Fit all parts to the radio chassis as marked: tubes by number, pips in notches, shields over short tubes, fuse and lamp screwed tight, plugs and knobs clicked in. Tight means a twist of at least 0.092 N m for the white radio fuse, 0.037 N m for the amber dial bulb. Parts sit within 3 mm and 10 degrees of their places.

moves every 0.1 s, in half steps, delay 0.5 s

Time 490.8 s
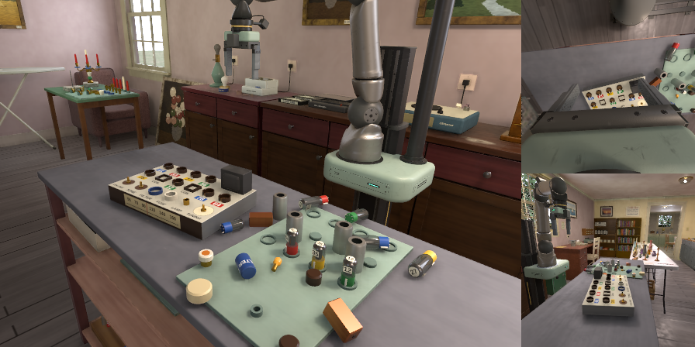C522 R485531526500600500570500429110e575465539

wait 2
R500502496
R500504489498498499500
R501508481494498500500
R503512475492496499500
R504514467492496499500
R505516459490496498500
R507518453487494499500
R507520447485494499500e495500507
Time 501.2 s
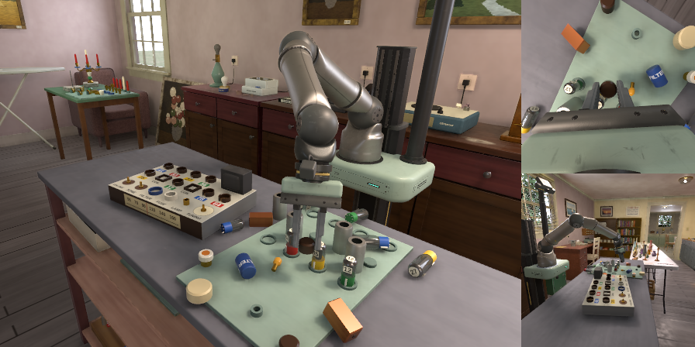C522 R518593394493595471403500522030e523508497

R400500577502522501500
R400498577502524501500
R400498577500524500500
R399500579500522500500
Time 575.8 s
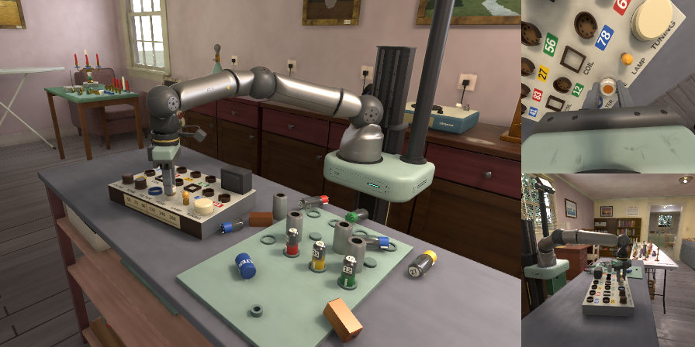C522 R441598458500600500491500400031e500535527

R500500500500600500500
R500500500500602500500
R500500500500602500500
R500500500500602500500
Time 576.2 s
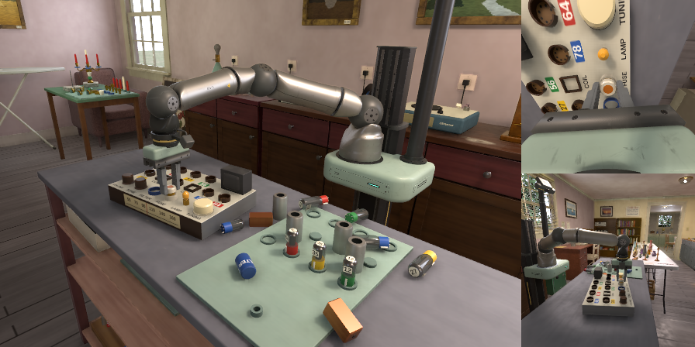C522 R441598458500600500426500433031e501532526

R500500500500602500500
R502500501500602500500
R502500501500602500500
R503500499501602498500
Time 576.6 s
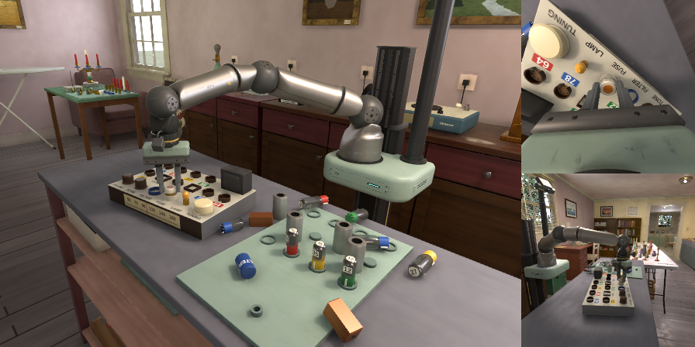C522 R441598458500600500400500505031e502530524

R503500499501600498500
R503500499500600500500
R503500499500602500500
R501500498500602500500
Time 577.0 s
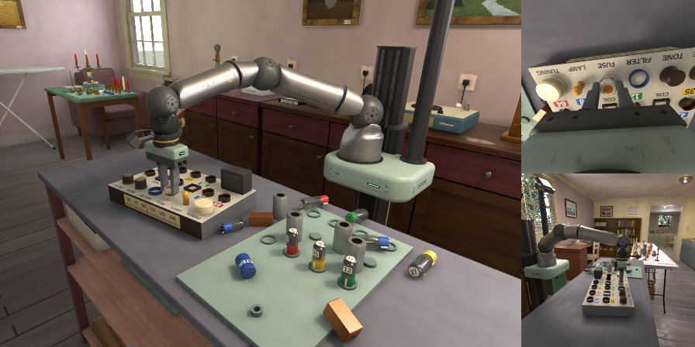C522 R441598458500600500433500574031e503527523

R501500498500602500500
R501500498500602500500
R501500498500602500500
R501500498498600499500
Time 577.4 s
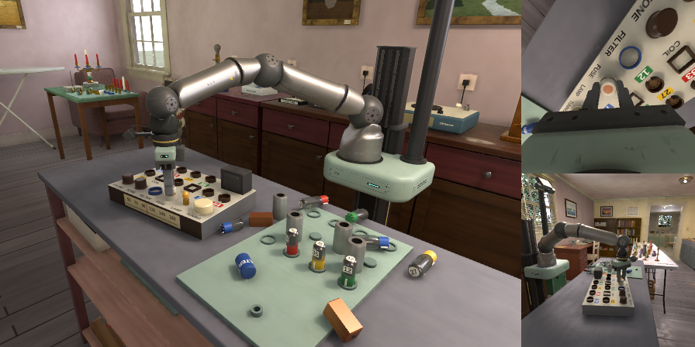C522 R441598458500600500504500600031e504524521

R501500498498600499500
R501500498500602500500
R501500498500592500500
R501500498500576500500
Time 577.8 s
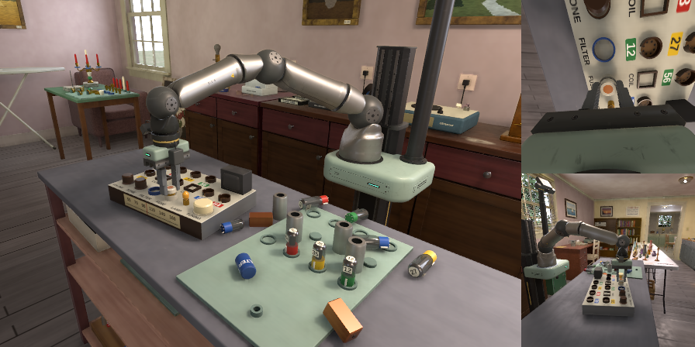C522 R441598458500600500574500568031e506522518

R501500498500550500500
R501500498500522500500
hold
hold
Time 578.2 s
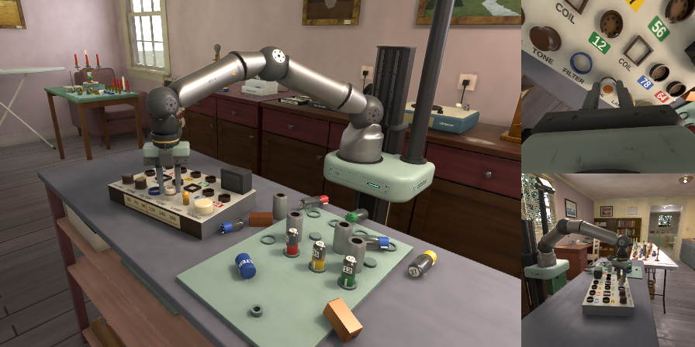C522 R441598458500600500600500497031e508519516

R501500498498498499510
hold
hold
R499500502
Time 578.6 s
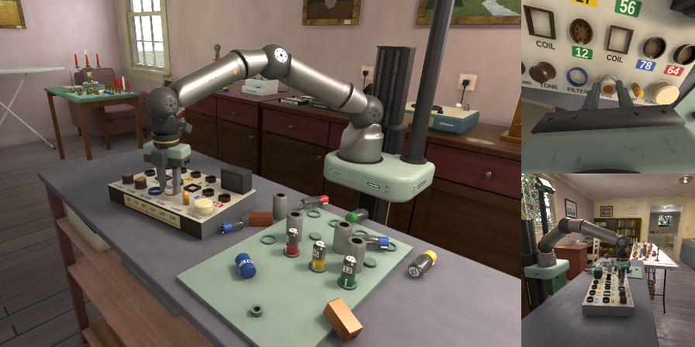C522 R441598458500600500594500466031e509519514

R499500502502496501500
R499500502502472501500
R500500500500442500500
R500500500500416500500
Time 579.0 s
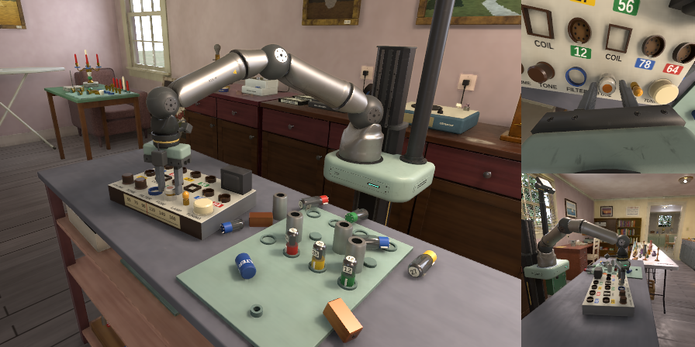C522 R441598457500600499594500467041e509519515

R500500500500400500500
R500500500500392500500
R500500500500390500500
R500500500500390500500
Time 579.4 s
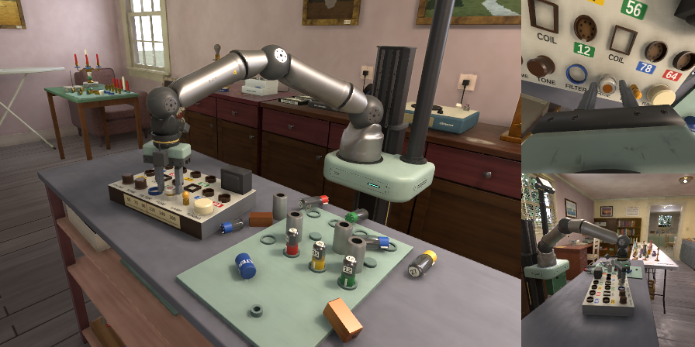C522 R441598458500600500599500489041e508519515

R499500502500390500500
R500500500500390500500
R501502498500390500500
R500500500500390500500
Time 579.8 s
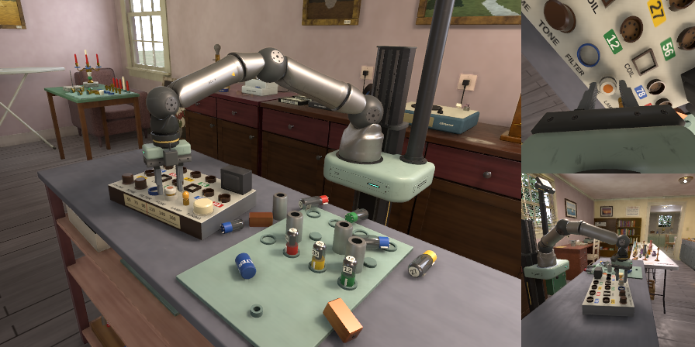C522 R441598457500600500577500564041e506522518

R500498500500390500500
R500500500500390500500
R499502502500390500500
R499500502500390500500
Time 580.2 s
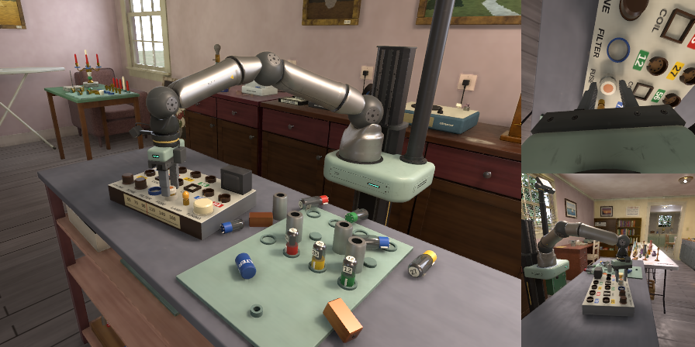C522 R441598457500600500503500600041e504525521

R500500500500390500500
R501500498500390500500
R500500500500390500500
R500502500500390500500
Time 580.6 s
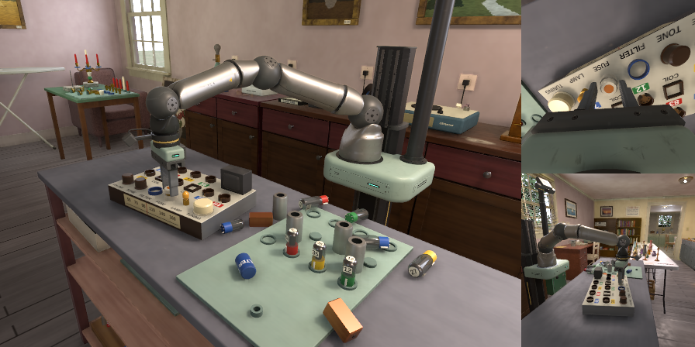C522 R441598458500600500427500568041e502528523

R500502500500390500500
R500500500500390500500
R500500500501390498500
R500500500501390498500
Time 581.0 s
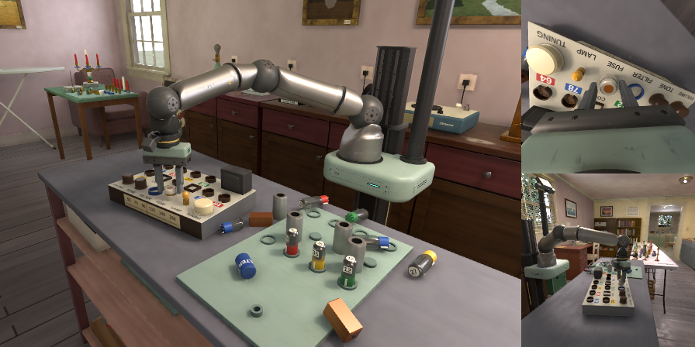C522 R441598458500600500400500490041e501530525

R500500500500394500500
R499500502500410500500
R500500500500430500497
R501500498500460500500
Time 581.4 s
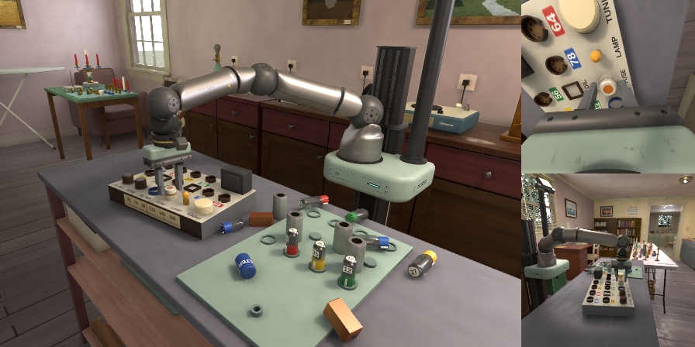C522 R441598458500600500441500419041e500533526

R500500500500488500497
hold
R500500500500500500497
hold
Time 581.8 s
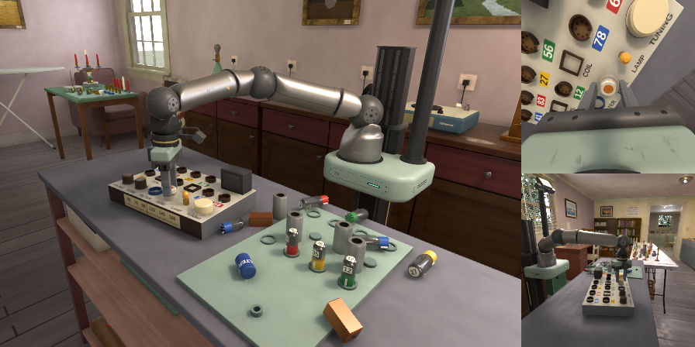C522 R441598458500600500506500400038e499535527

R500500500500500500497
hold
hold
hold
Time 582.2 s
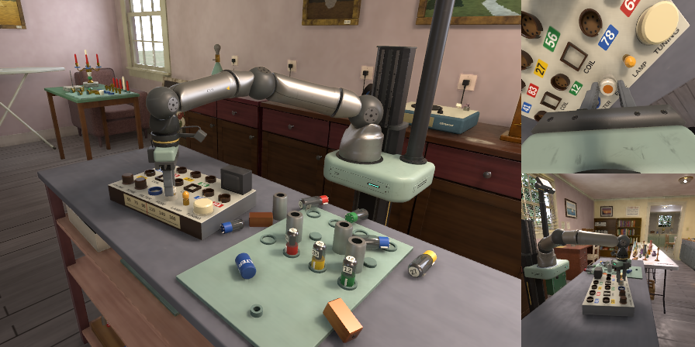C522 R441598458500600500512500401032e499536527

R500500500500524500500
R500500500500552500500
R500500500500572500500
R500498500500586500500
R500496500500592500500
R500496500500592500500
R500494500500592500500
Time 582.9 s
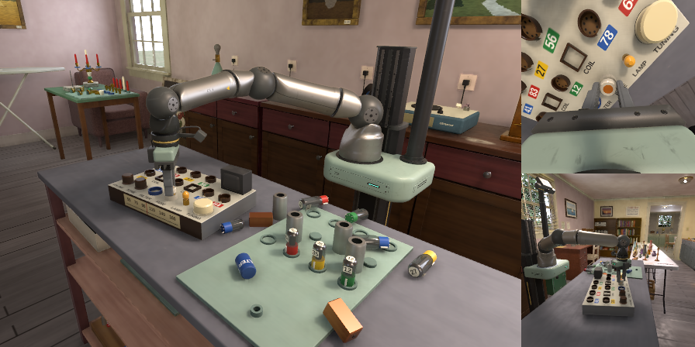C522 R441598458500600500499500400031e500535527

R500494500500594500500
R500494500500594500500e503492497
R500494500500592500500
R500494500500592500500
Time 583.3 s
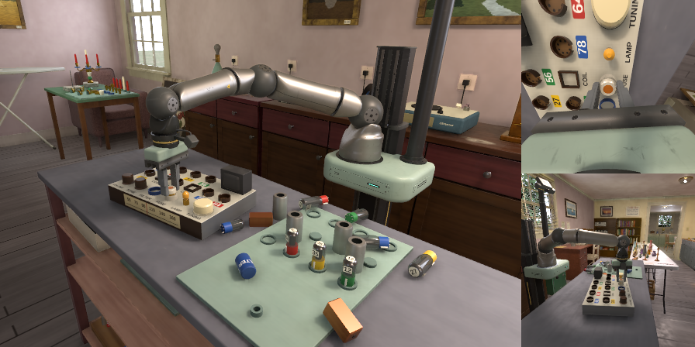C522 R441598458500600500438500421031e500533526

R502494501500594500500
R502494501500594500500
R502494501500590500500
R502494501500576500500
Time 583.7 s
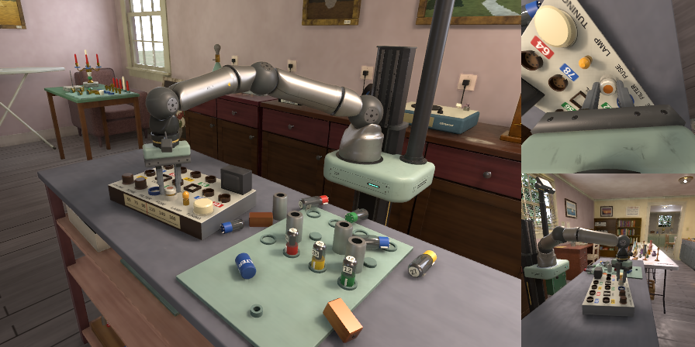C522 R441598458500600500402500481031e501531525

R502494501501560498500
R502494501501534498500
R502494501500510500500
hold
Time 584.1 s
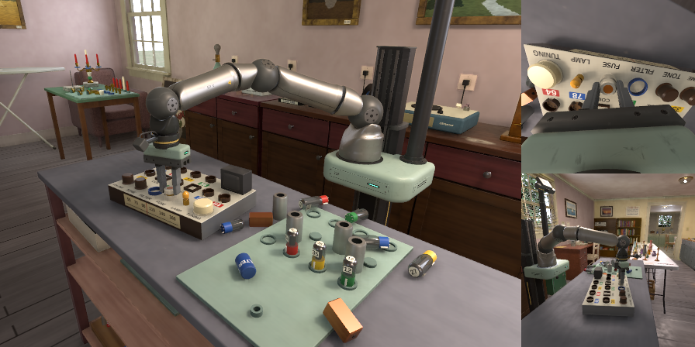C522 R441599458500600500414500550031e502528524

hold
R502494501500524500500
R503494499500550500500
R503494499500570500500
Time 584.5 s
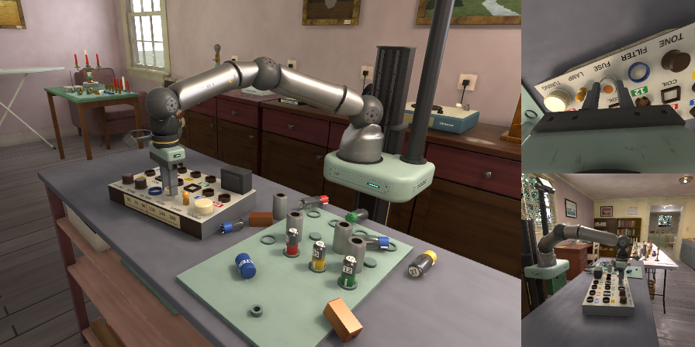C522 R441599458500600500438500578031e503528523

R503494499500586500500
R503494499500592500500
R503494499500594500500
R503494499500594500500
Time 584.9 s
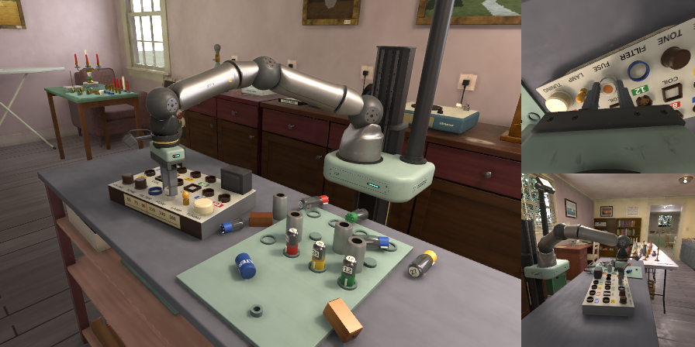C522 R441599458500600500448500586031e503527523

R503494499500594500500
R503494499501594498500
R501494498500594500500
R501494498500594500500
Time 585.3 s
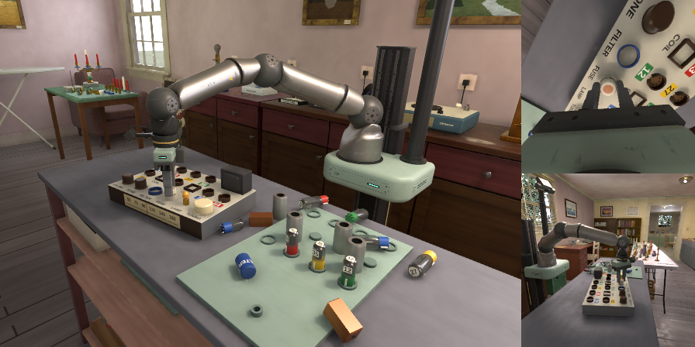C522 R441599458500600500510500599031e504524521

R501494498498592499500
R501494498500592500500
R501494498500590500500
R501494498500578500500
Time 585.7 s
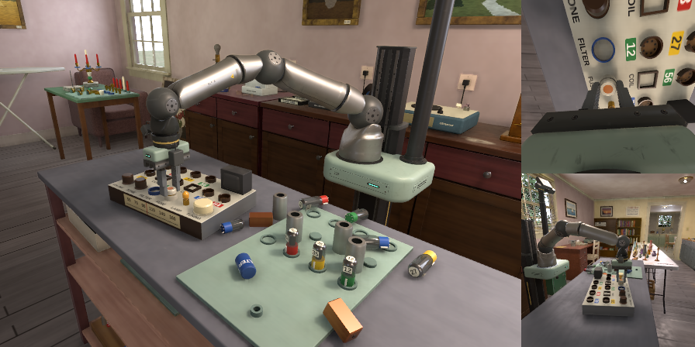C522 R441599458500600500574500568031e506522519

R501494498500560500500
R501494498500534500500
hold
hold
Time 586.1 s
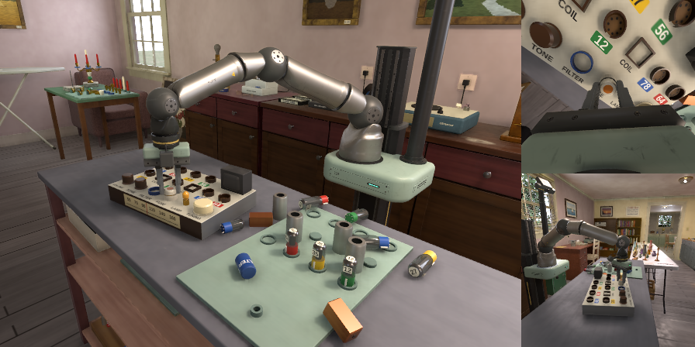C522 R441599458500600500600500503031e508520516

R500494500497500501509
hold
hold
hold
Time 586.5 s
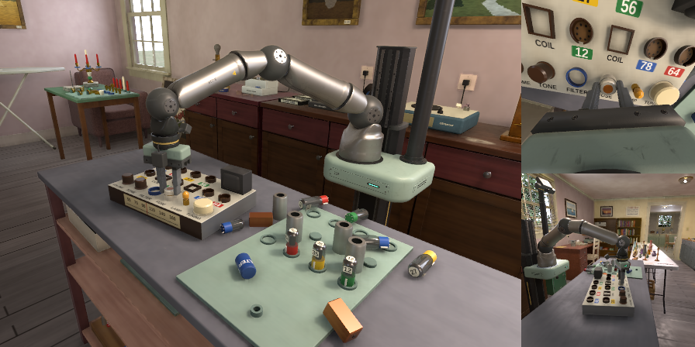C522 R441599458500600501594500467031e508519515

R500504500501494498500
R502504501502470501500
R500506500500444500500
R500502500500418500500
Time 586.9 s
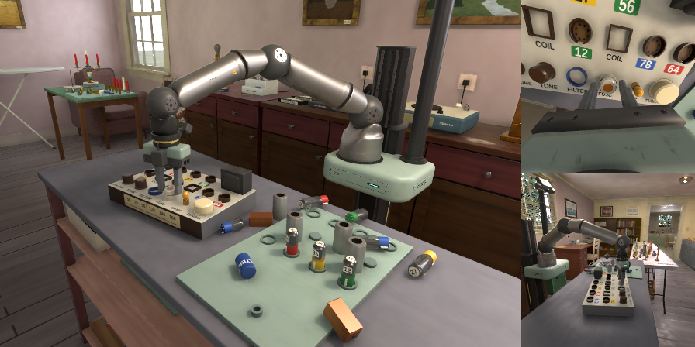C522 R441598457499600499594500467040e508519515

R500502500500398500500
R500500500500392500500
R499500502500390500500
R500500500500390500500
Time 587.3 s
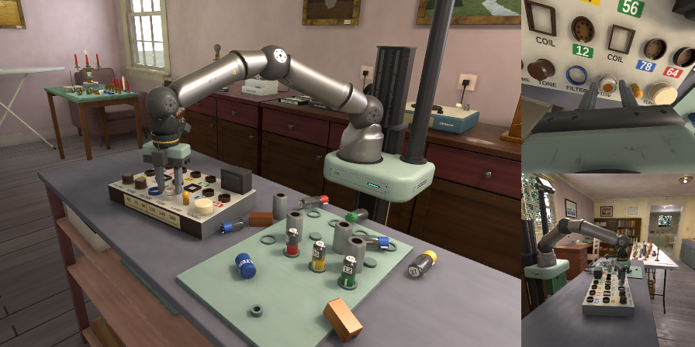C522 R441598457500600500598500482040e508520516

R500500500500390500500
R500500500500390500500
R500500500500390500500
R500500500500390500500
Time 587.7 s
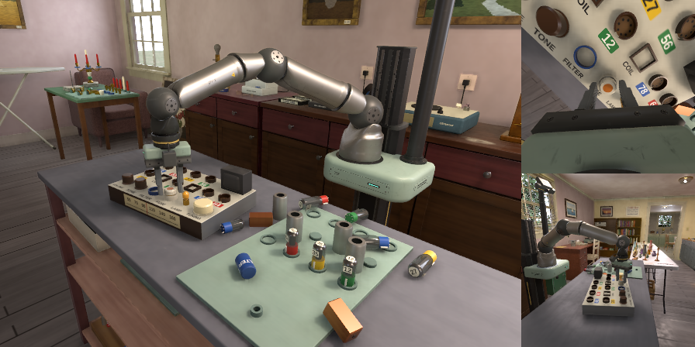C522 R441599458500600500577500564040e506522519

R501500498498390499500
R500500500498390499500
R499500502499390502500
R500500500500390500500
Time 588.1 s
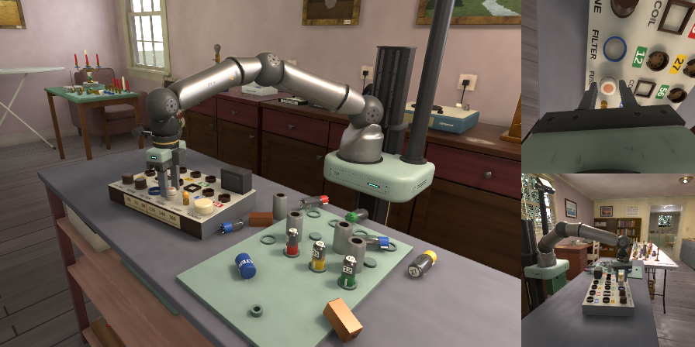C522 R441599458500600500513500599040e504525521

R500500500500390500500
R500500500500392500500
R500500500500390500500
R500502500500390500500
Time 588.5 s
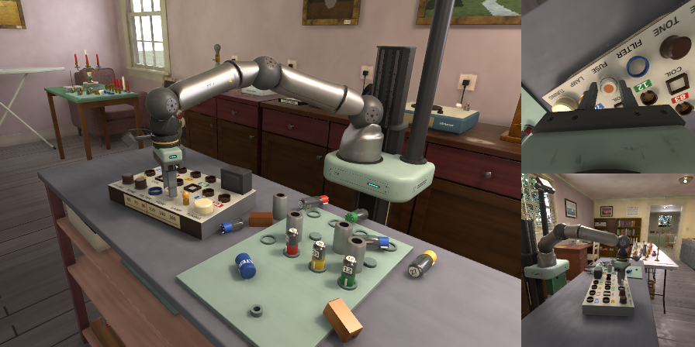C522 R441599458500600500435500576040e502528523

R500500500500390500500
R500500500500390500500
R500500500500390500500
R500500500500390500500
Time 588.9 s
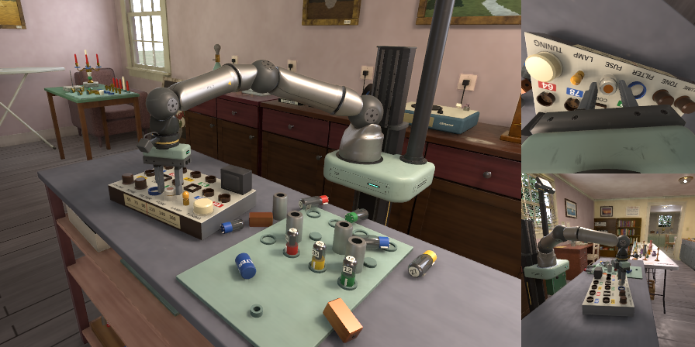C522 R441599458500600500400500501040e501531525

R500500500500392500500
R500500500500408500500
R500500500500430500497
R500500500500462500500
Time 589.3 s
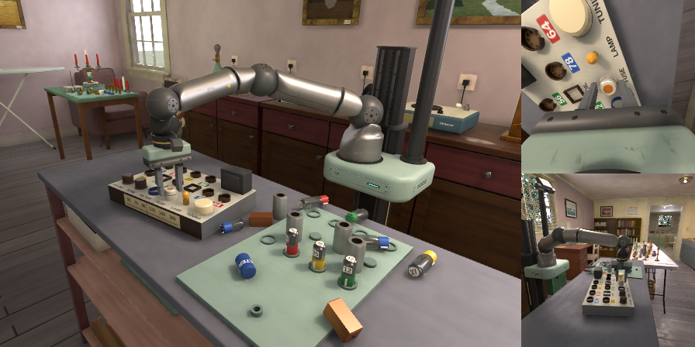C522 R441599458500600500433500426040e500534526

R500500500500488500497
hold
R501500498500500500497
hold
